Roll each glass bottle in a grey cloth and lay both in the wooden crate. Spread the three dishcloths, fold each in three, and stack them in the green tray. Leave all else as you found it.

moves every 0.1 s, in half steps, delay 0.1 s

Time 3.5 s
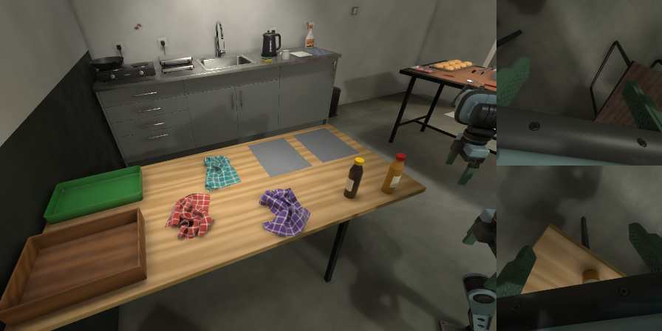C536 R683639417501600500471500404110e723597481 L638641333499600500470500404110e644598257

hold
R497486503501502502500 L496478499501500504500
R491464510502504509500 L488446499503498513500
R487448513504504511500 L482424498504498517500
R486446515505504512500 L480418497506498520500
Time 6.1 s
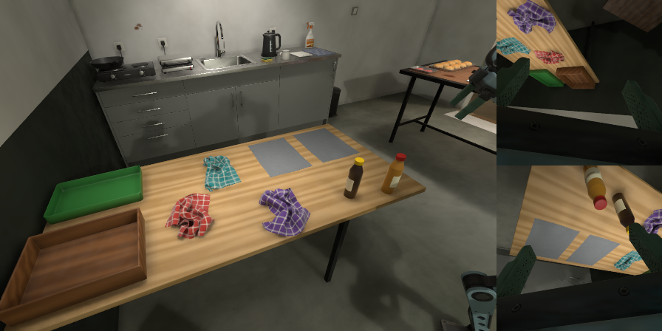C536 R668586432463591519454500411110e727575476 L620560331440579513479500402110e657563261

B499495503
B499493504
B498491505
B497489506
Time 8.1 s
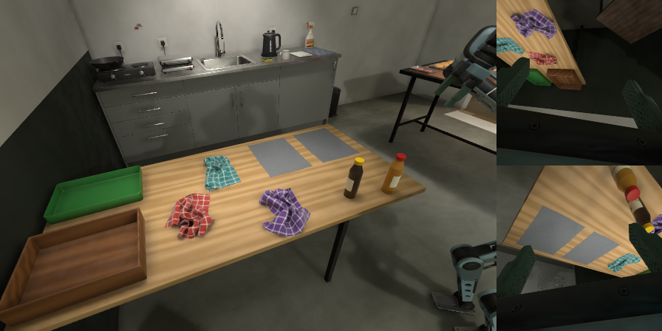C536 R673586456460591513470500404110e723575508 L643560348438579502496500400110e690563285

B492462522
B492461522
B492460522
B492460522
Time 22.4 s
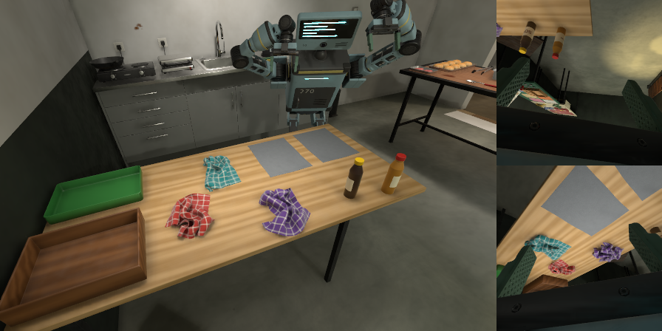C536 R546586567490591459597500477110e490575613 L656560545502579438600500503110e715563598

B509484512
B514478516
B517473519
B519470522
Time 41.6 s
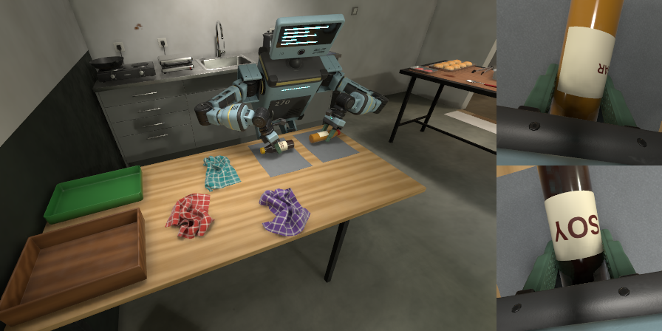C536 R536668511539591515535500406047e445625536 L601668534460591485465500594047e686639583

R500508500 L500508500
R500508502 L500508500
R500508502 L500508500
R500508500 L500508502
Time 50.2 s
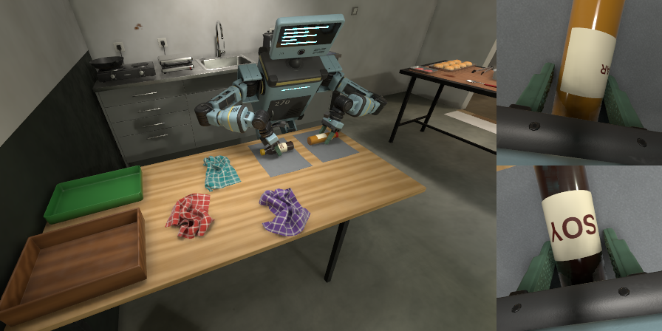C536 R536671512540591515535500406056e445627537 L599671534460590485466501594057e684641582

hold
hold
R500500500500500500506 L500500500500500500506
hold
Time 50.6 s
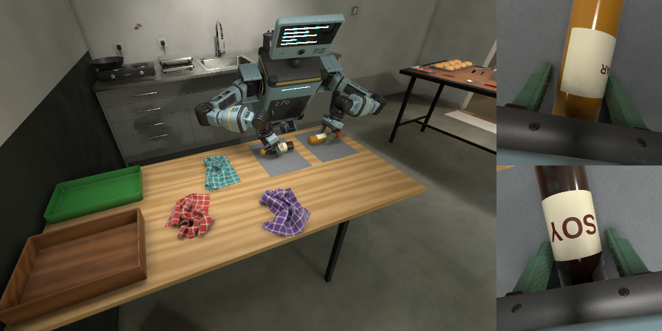C536 R536671512540591515535500406062e445627537 L599671534460590485466501594062e684641582

hold
hold
R500496500 L500496500
R500484500e503504505 L500486498e495496503
R500468500e504498507 L500468498e491486504
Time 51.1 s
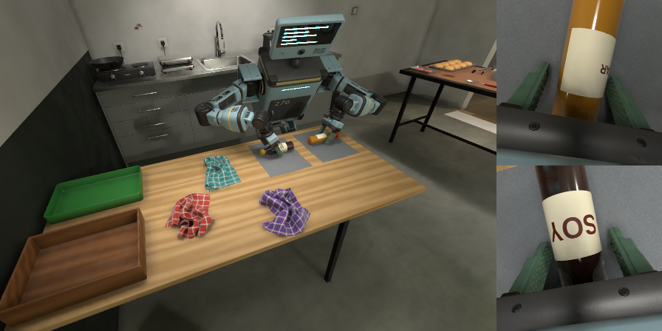C536 R536670512540591515535500406068e445626537 L599670534460591485466501594068e684641582

R500456498498500500500e507486506 L500456500e491474504
R500446500e507480504 L500448500e491468502
R500448500e507476504 L500448500e491464502
R500454500e507472504 L500452500e495460503
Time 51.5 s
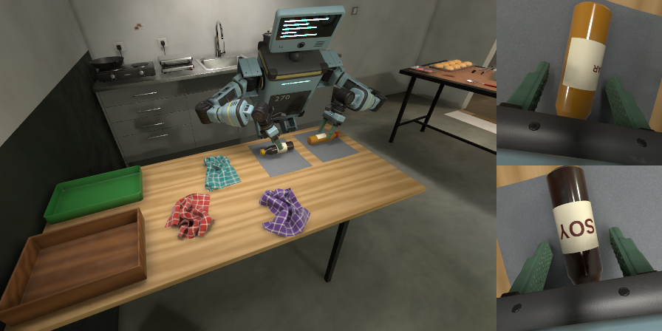C536 R536660511540591514535499406068e446624538 L599660533460590485466501594068e682636583

R500458500e505470503 L500458500498500500500e495462505
R500458500e505470505 L500458500e495462505
R500460500e505470505 L500458500e495460505
R500460500e505470505 L500460500e494460507
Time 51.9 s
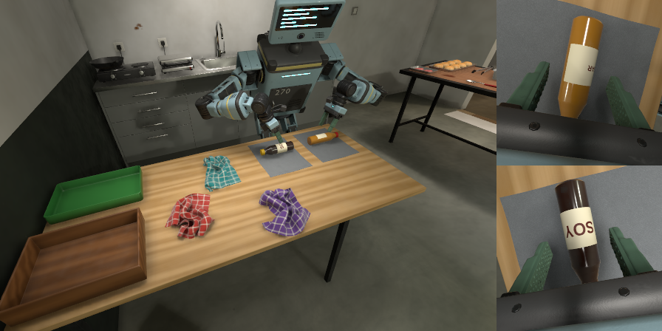C536 R536650511540591514535499406068e447618539 L599650533460590484466502594068e681627584

R500462500e506470508 L500464500e494462509
R500472500e506472510 L500472500502500500500e493464513
R500488502502500500500e506486510 L500488502e493478511
R500502502 L500500502502500500500e496496507
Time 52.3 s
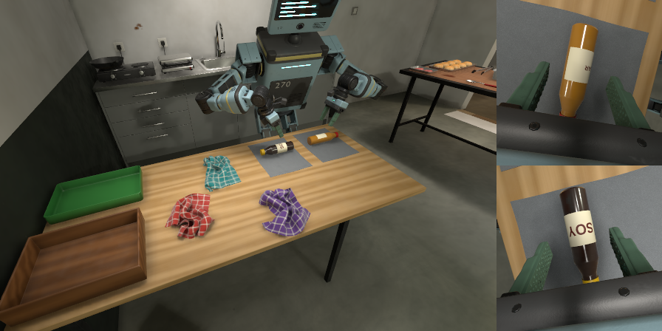C536 R536643511540591514535499406068e449611540 L599643533460590485466501594068e680619586

L500504502
R500498500
hold
hold
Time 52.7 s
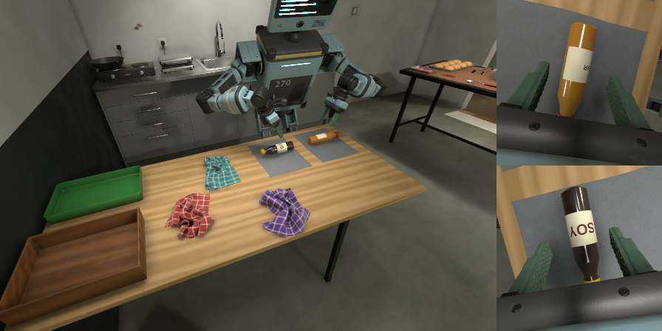C536 R536644512540590515535500406068e449611541 L599644534460590485466500594068e679619587

R525506524499500506462 L508506518501500494462
R550514551498500510500 L517514539505500489500
R561518562495498511500 L521518548505500487500
R559518561495500513500 L521518548505500489500
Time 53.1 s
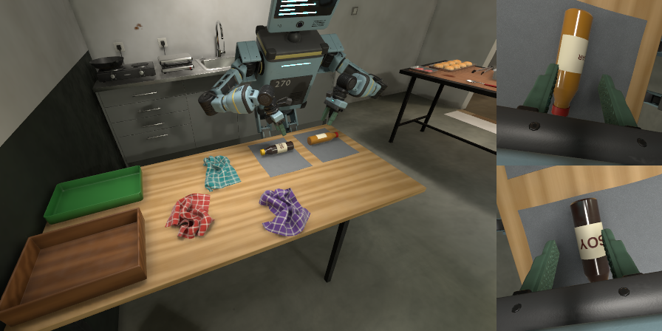C536 R543646519536592514535500406044e452613539 L601646539465593487466500594041e681618588

R557518561495500513500 L519518548505500489500
R557516561495500511500 L522518546505498487500
R559516561495500511500 L522518546505500487500
R559518561495500513500 L521518548505500487500
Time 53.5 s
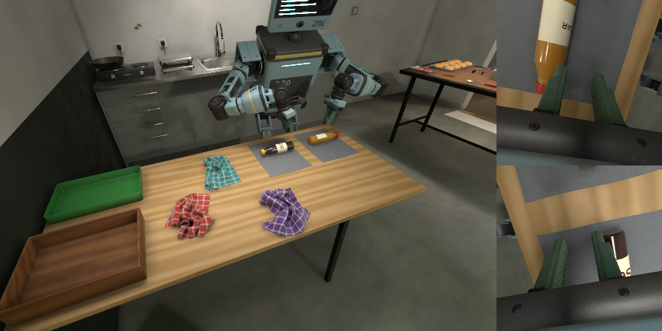C536 R555650532527596510535500406030e465618534 L606650549474596490465500594030e684618593

R557518561497500514500 L519518548505500487500
R555518561497500514500 L520518546505500487500
R550522557495500511500 L518524543505500489500
R543530551495500511500e570504490 L515530541505500489500
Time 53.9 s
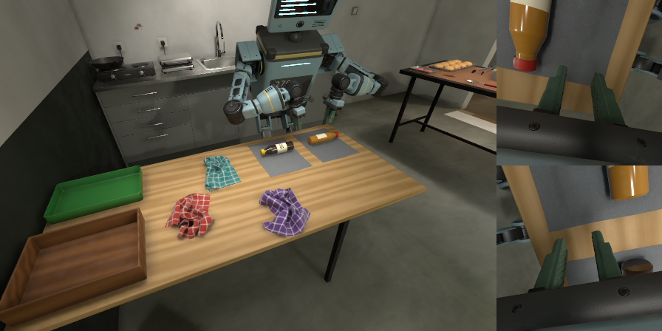C536 R568654545517598507535500406030e483622530 L610654559483598493465500594030e686618597

R530542540e543498492 L509542533
R516552528e516510504 L502552525
R501564523 L497562520
R496564518500498500500 L494562517
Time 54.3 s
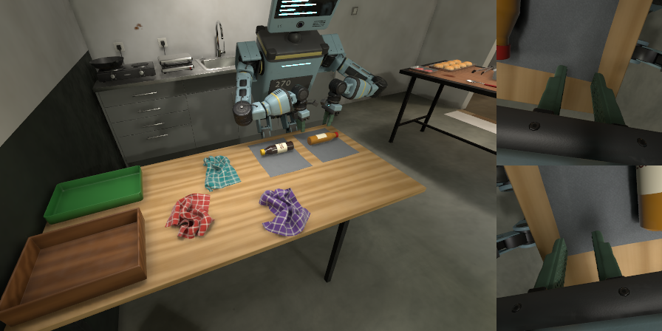C536 R573663553513599505535500406030e493624529 L612664566487599495465500594030e688622602

R496542509 L495542511
L500514502
R500500500
R500500500
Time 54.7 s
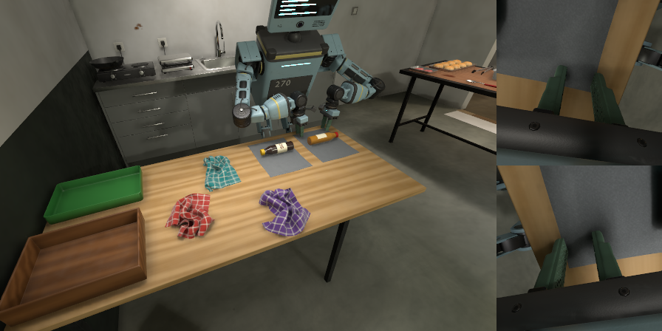C536 R572671555513599505535500406030e492628531 L611671568487599495465500594030e687625605

hold
R500502500 L498502500
R500504500 L498504500
R500506500 L500504500
R500506500 L500504500
R500506500 L500504500
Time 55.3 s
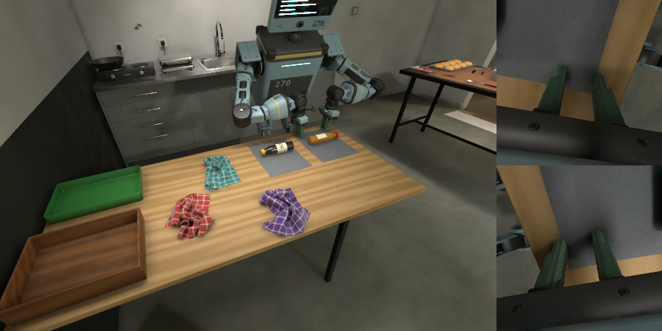C536 R572671555513599505535500406030e491628532 L611672568487599495465500594030e687625606

L500506500
hold
L500504500
hold
R500506500500500500494 L500504500500500500495
R500504498 L500504498
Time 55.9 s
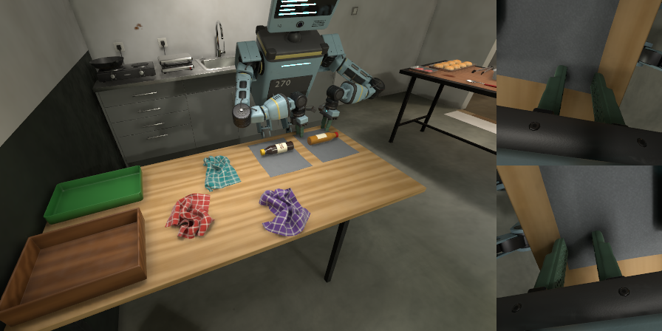C536 R572671555513599505535500406030e491628532 L611672568487599495465500594030e687625606

R501504496500500500495 L501504496502500500493
R503504495
R503506495500500500495 L501504496500500500495
R501504494 L501504494
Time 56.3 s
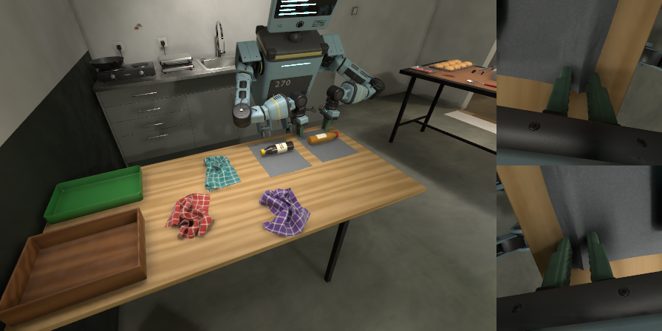C536 R573671554513599505535500406019e492628532 L611672567487599495465500594019e687625605

R501504494500500500495 L501504494500500500496
R501504494 L504506493
R501506494500500500497 L503504495500500500497
R501506494 L503504495
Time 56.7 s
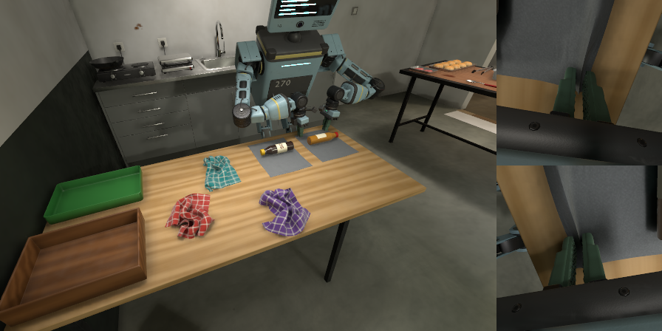C536 R573671554513599506535501406009e492628531 L611672566487599495465500594010e687625605

R502504492498500500495 L501506494500500500495
R502506492 L502504492
R501506494
L503504497
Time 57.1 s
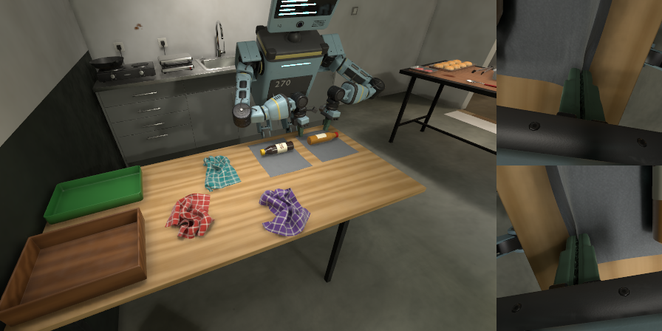C536 R574671553514599505535500406001e492628531 L612672565487599495465501594002e687625605

L503506497
hold
hold
R501494494 L503494497
R502482490501502502500 L503482495502498499500
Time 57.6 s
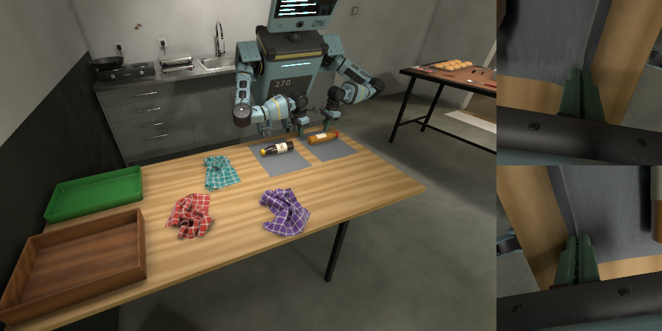C536 R574671552514599505535500406001e492628531 L612672565487599495465501594002e687625605

R502474490 L504474493
R502474492 L503472495
R502474492502500500500 L503474495502500500500
R502476490 L504476491504500501500
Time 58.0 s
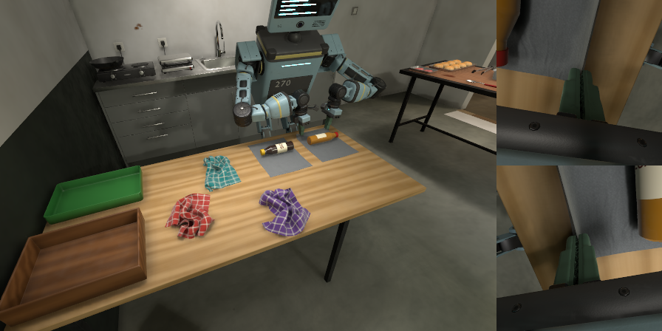C536 R574667550513599505535501406001e493626530 L613667564487599495465500594002e687623603

R502478490504500501500 L504478491506500501500
R502478490506500501500 L504476491505500503500
R505476487507500504500 L505476487505500503500
R506476483507500504500 L506478483508500502500
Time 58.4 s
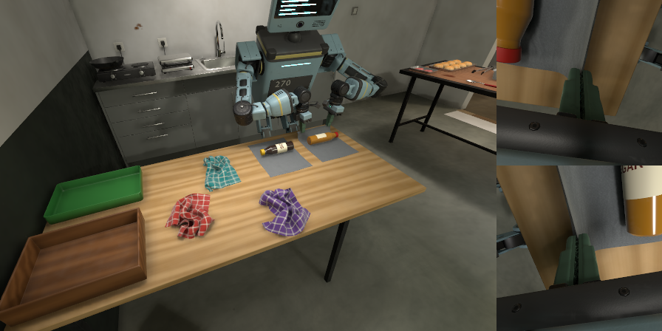C536 R575662549512599508535504406001e494623528 L613662562486599499465496593002e687621601

R507478481507500504500 L507478481510500502500
R507478481509500504500 L507478481510500502500
R507480481510500502500 L509482481509500504500
R507486479510500502500 L509486480509500504500
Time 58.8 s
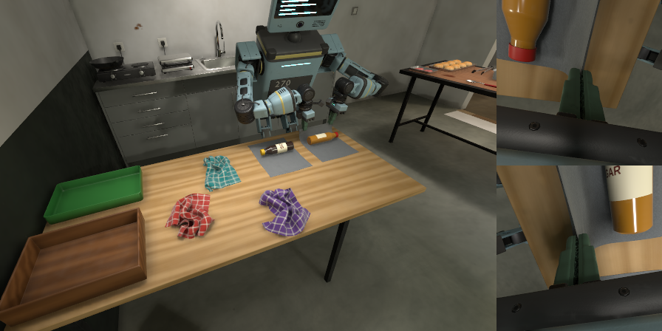C536 R576657545509599514534510407001e496620526 L615657558484599505465490593002e687618597

R508488477507500504500 L509488478508500502500
R508488477507500504500 L509486478508500502500
R507490479509500504500 L507490479509500504500
R507494481512500503500e508482492 L507494479511500505500
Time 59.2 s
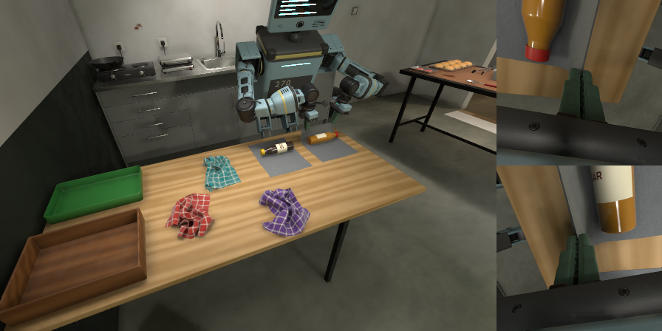C536 R578654540507598520534517408001e499618525 L617654553481598511465483592002e686617594

R507494479512500503500e509476490 L509496480511500505500
R508496477511502505500e511478490 L509496480511500505500
R507500479511500505500e515486495 L509500480512500503500
R507504479511500505500 L509504478512500503500
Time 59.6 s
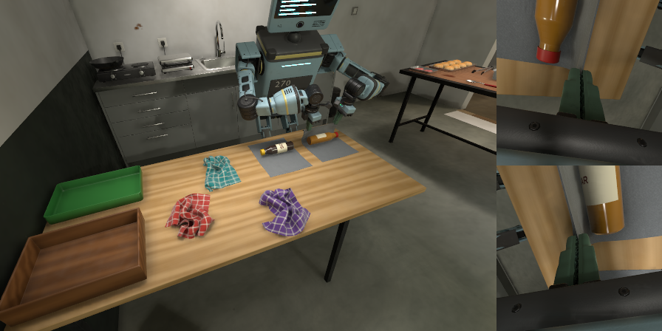C536 R580652536504596529533526409001e501613524 L618652549478596519466474590002e684616592

R508504477511500505500 L508504477513500505500e492492484
R508506477513500505500 L507506479513500505500e494488482
R507508481513500505500 L509508481513500505500e494488484
R504510484513500505500e517490498 L506510485513500505500e493490486
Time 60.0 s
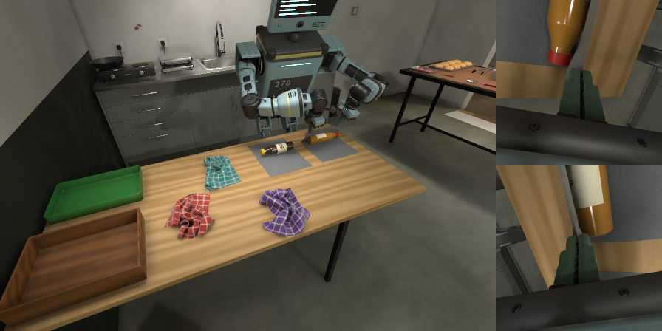C536 R581653531501593538532535412001e505613524 L620653544475593528467464587002e682615588

R503512486513500505500e517486496 L505510487511500505500e492492484
R503510486511500505500e517488498 L505512487512500503500e491492486
R503510488509500504500e516496500 L505510489512500503500e493492486
R502508492509500504500e516500502 L504508493509500504500e495492488
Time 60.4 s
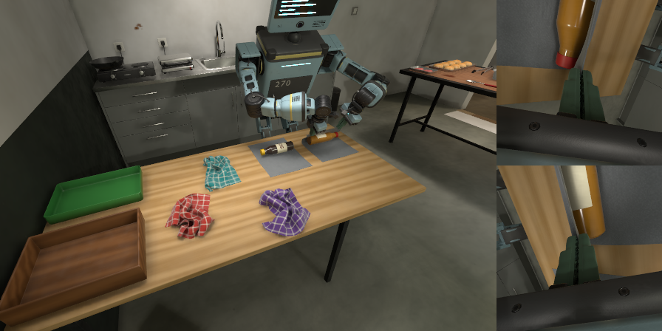C536 R582656528497588547531545416001e509611523 L621656541471589537468455584002e681613585

R501510494509500504500 L503510495509500504500e494498492
R502508492508500502500 L503508495508500502500
R502508492506500501500 L504506493506500501500
R502504490503500503500 L504504491504500501500
